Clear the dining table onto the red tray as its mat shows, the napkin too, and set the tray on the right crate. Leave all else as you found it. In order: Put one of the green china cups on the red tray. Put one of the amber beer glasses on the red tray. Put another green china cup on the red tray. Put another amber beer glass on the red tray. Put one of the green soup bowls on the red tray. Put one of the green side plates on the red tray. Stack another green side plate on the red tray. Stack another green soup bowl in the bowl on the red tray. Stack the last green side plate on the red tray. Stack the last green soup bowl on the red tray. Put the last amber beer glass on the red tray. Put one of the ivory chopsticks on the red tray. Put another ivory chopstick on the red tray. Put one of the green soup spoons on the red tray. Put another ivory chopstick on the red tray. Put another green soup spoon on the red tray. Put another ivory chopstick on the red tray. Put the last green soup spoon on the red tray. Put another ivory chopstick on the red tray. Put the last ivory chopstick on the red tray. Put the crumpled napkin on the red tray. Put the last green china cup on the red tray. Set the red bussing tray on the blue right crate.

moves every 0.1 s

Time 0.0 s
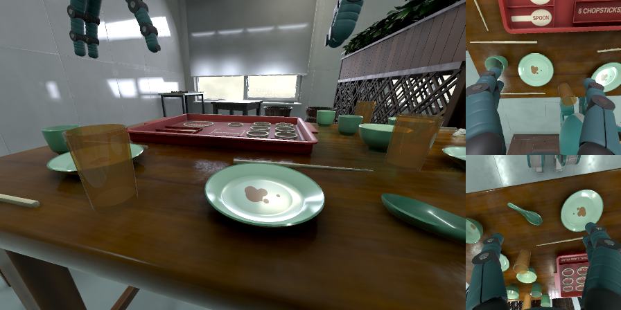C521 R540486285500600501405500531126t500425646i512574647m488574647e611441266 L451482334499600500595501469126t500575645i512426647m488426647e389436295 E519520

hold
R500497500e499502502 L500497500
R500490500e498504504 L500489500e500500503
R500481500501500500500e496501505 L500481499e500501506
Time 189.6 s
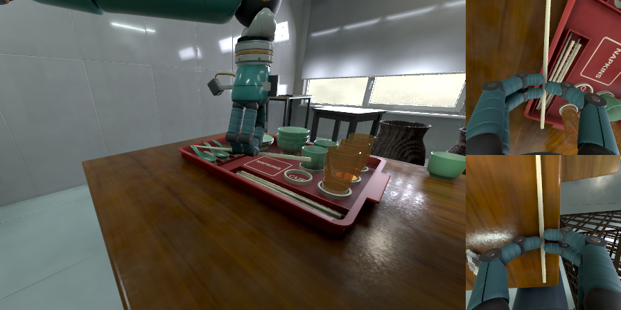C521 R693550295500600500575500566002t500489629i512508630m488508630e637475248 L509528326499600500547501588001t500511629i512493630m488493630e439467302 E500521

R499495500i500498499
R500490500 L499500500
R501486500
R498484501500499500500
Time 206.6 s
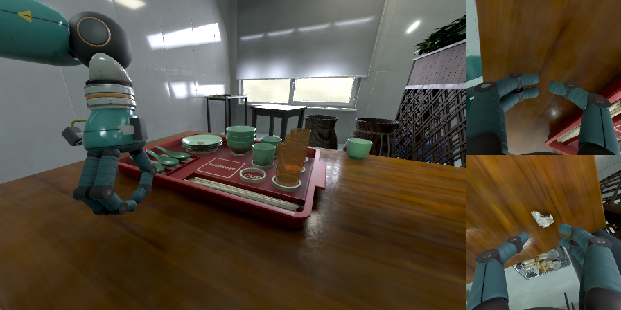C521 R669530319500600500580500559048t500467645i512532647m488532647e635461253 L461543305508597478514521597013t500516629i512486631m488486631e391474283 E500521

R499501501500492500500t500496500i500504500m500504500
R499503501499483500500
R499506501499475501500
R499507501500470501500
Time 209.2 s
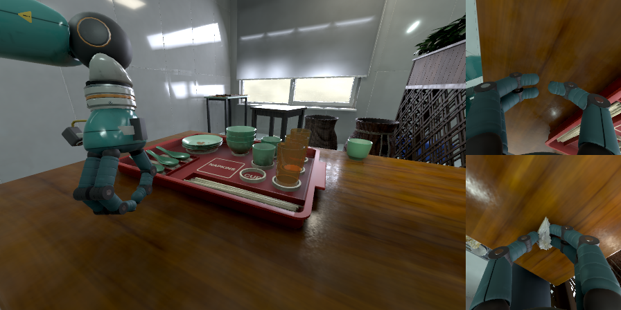C521 R668545320500600500471500596013t500485646i512515647m488516647e635469255 L461543305508597478515521597013t500516629i512486631m488486631e391474283 E500521

Rt500522489i500483493m500483493
Rt500531481i500477488m500476487
R500500500t500523487i500482492m500481491
Rt500515492i500486494m500485493
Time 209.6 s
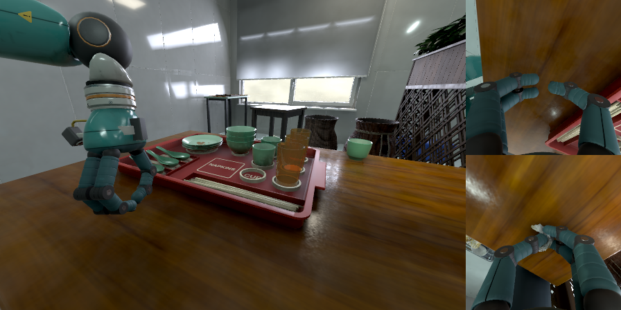C521 R668545320500600500471500596000t500499639i512507644m488508644e634469255 L461543305508597478515521597013t500516629i512486631m488486631e391474283 E500521

Rt500510495i500488495m500487494
Rt500509496i500489496m500488495
Rt500507497i500491496m500490496
Rt500505498i500492497m500491496
R500498500t500503499i500494498m500492497
R500490500t500501500i500496498m500494498
R497480501500499500500t500500501i500497499m500496499
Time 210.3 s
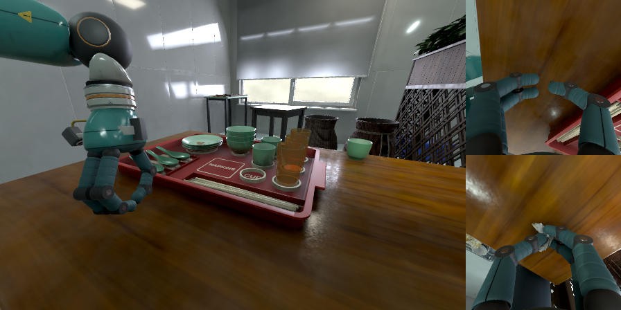C521 R668544320500600500471500596000t500497641i512508645m488509645e635468255 L461543305508597478514521597013t500516629i512486631m488486631e391474283 E500521

R482478504500494500500t500499501i500498499m500497499
R465481507500488500500t500499501i500499500m500498499
R452485509500484501500t500499501i500500501m500499500
R445488511500483501500t500499501
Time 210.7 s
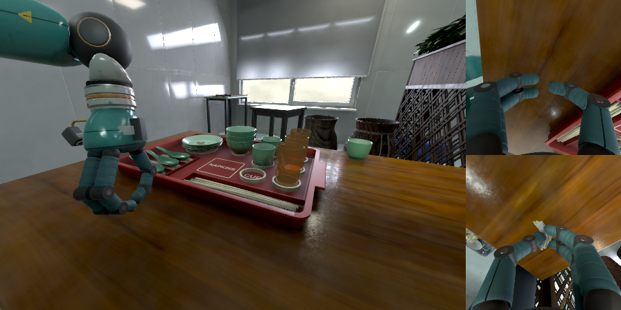C521 R655535322500600500457500590000t500493644i512509646m488509646e636461251 L461543305508597478515521597013t500516629i512486631m488486631e391474283 E500521

R442489512499482501500t500499501i500501500m500499500e499492503
R442489511499481501500e497494507
R441489511500481501500m500499500
R441489512500482501500
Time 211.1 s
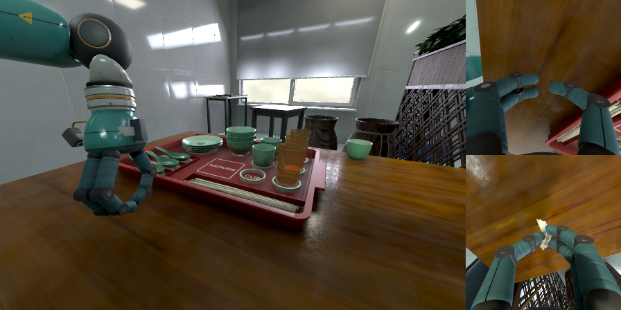C521 R629530327500600500433500574001t500492645i512510646m488510646e635459253 L461543305508597478515521597013t500516629i512486631m488486631e391474283 E500521

R442489512500482500500t500499500
R442489512500482500500
R442489511500482501500
R442489511499481501500e485504526
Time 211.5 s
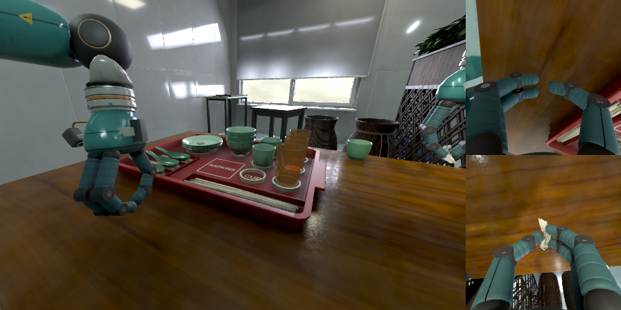C521 R603525332500600500415500553002t500491645i512510646m488510647e631462262 L461543305508597478515521597013t500516629i512486631m488486631e391474283 E500521

R441489511499481501500
R441489511500482501500
R442489511500482500500
R443488512500482500500
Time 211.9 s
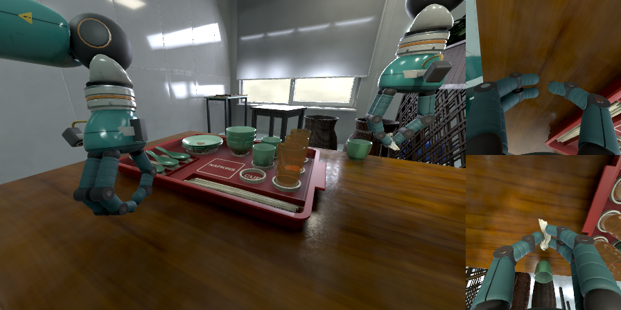C521 R578520336500600500404500527003t500490645i512510646m488510647e621465276 L461543305508597478515521597013t500516629i512486631m488486631e391474283 E500521

R443489512500482501500
R444490511500482501500e466500530
R453491508500485500500
R466493506500490500500
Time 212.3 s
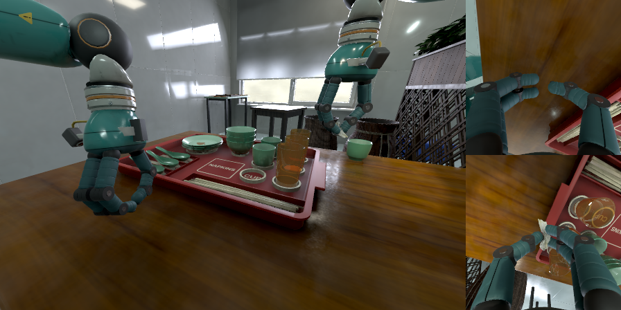C521 R554516340500600499400500501003t500490645i512510646m488510647e607465288 L461543305508597478515521597013t500516629i512486631m488486631e391474283 E500521

R482497503501495500500
R495499501
hold
hold
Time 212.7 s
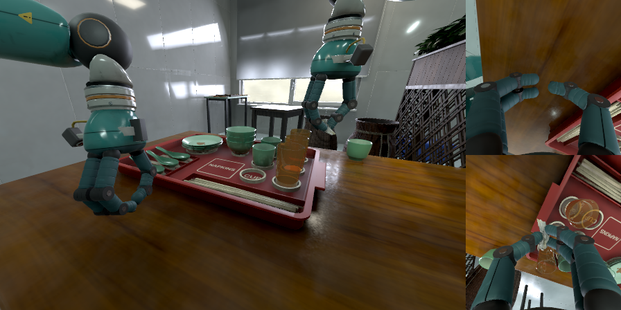C521 R550515341500600500400500497003t500490645i512510646m488510647e604465291 L461543305508597478515521597013t500516629i512486631m488486631e391474283 E500521

hold
hold
B501501505
B505506518
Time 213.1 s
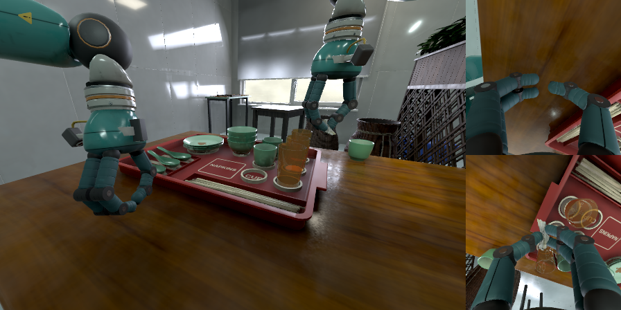C521 R550515341500600500400500497003t500490645i512510646m488510647e604465290 L461543305508597478514521597013t500516629i512486631m488486631e391474284 E500521

B510512535
B515518550
B517522559
B518523562
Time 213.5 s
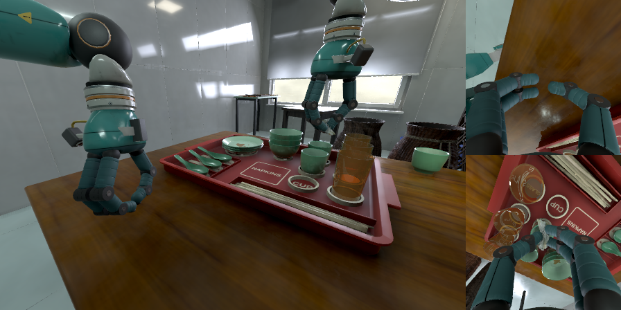C521 R550515341500600500400500497003t500490645i512510646m488510647e607465287 L461543305508597478514521597013t500516629i512486631m488486631e394474284 E500521

B516520557
B513516546
B508511531
B503505513
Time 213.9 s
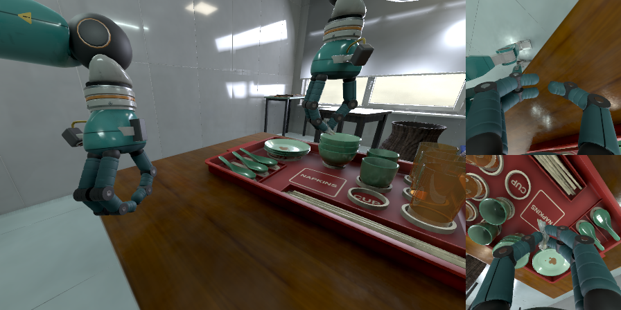C521 R550515341501600500400501497003t500490645i512510646m488510647e605465289 L461543305509597478515521597013t500516629i512486631m488486631e392474283 E500521

hold
hold
hold
hold
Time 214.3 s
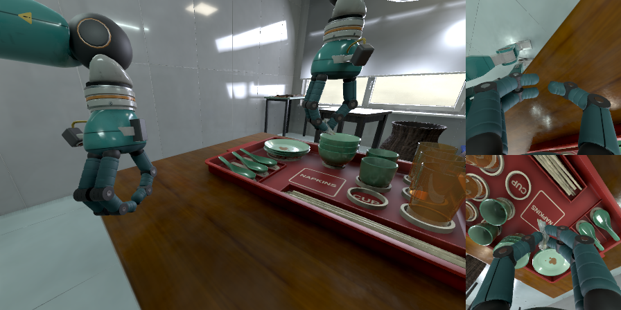C521 R550515341500600500400500497003t500490645i512510646m488510647e604465290 L461543305508597478515521597013t500516629i512486631m488486631e391474283 E500521

hold
hold
R500500500
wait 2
R501513499
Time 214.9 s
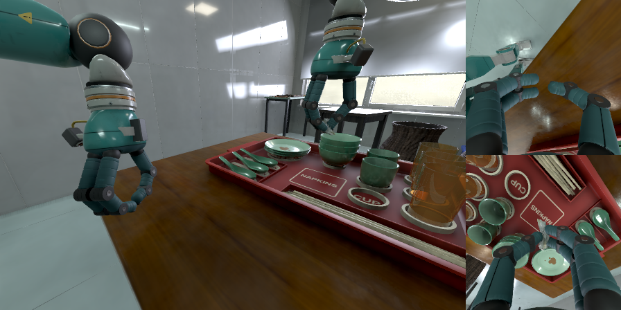C521 R550515341500600500400500497003t500490645i512510646m488510647e604465290 L461543305508597478515521597013t500516629i512486631m488486631e391474283 E500521

R502527499
R502540498
R502547498
R503545498
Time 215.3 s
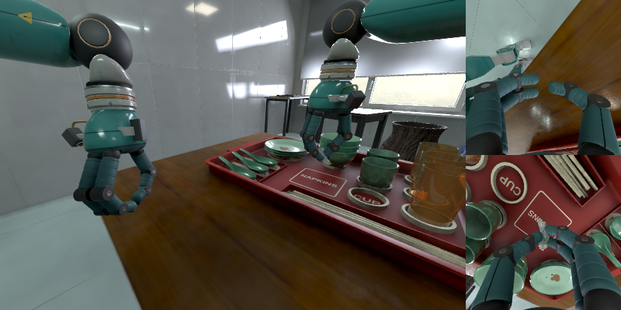C521 R551533341500600500400500497003t500490645i512510646m488510647e605473289 L461543305508597478515521597013t500516629i512486631m488486631e391474283 E500521

R502536499
R501525499
R500517499
R500508500
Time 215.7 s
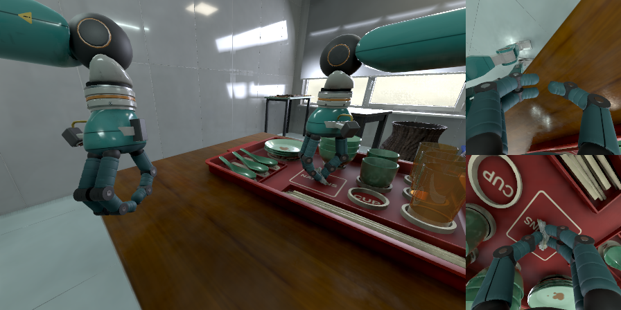C521 R551543341500600500400500497003t500490645i512510646m488510647e605479289 L461543305508597478515521597013t500516629i512486631m488486631e391474283 E500521

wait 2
Rm500500499
R500499500t500491502i500509502m500508501
R500498500t500475502i500524502m500524501
R500496500t500465501i500534501m500531501
